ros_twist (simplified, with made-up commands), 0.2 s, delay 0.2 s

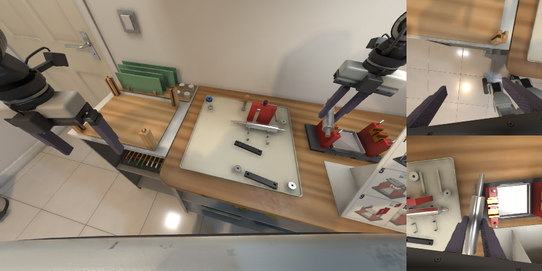R 486 -438 145, 0 1 -100, -50 -87 -1, 29. L 350 290 169, 0 0 -100, 0 -100 0, 128. Base. Camera 145 -2 491, 61 -1 -80, -2 -100 0

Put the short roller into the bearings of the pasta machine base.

right_twist: {linear: {x: -0.005, y: -0.074, z: 0.002}, angular: {x: 0.01, y: 0.00, z: -0.70}}
right_gripper: {position: 0.000}
left_twist: {linear: {x: 0.000, y: 0.000, z: 0.000}, angular: {x: 0.00, y: 0.00, z: 0.00}}
left_gripper: {position: 0.128}
cmd_vel: {linear: {x: 0.000, y: 0.000}, angular: {z: 0.00}}
